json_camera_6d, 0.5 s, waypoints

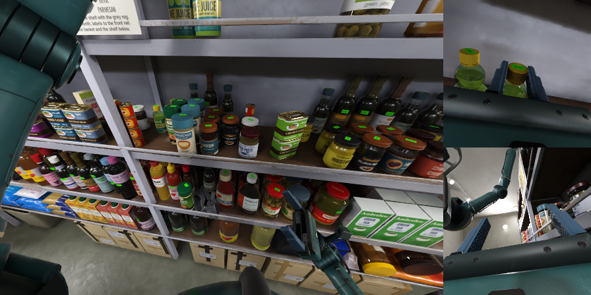R 171 166 386, -62 -75 -23, 34 -53 78, 100. L -40 -491 325, 17 -56 81, 99 9 -14, 31. Base. Head 10 35. Camera 1440, 0 -82 -57
{"right": {"position": [0.171, 0.166, 0.386], "rotation": [0.703, -0.401, -0.587, 0.345, -0.530, 0.775], "gripper": 0.100}, "left": {"position": [-0.040, -0.491, 0.325], "rotation": [-0.006, -0.823, -0.568, 0.986, 0.090, -0.141], "gripper": 0.031}, "base": [0.000, 0.000, 0.000], "head": [0.175, 0.611]}

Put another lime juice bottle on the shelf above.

{"right": {"position": [0.171, 0.166, 0.386], "rotation": [0.703, -0.401, -0.587, 0.344, -0.530, 0.775], "gripper": 0.100}, "left": {"position": [-0.029, -0.510, 0.357], "rotation": [-0.006, -0.818, -0.575, 0.984, 0.096, -0.147], "gripper": 0.000}, "base": [0.000, 0.000, 0.000], "head": [0.175, 0.612]}
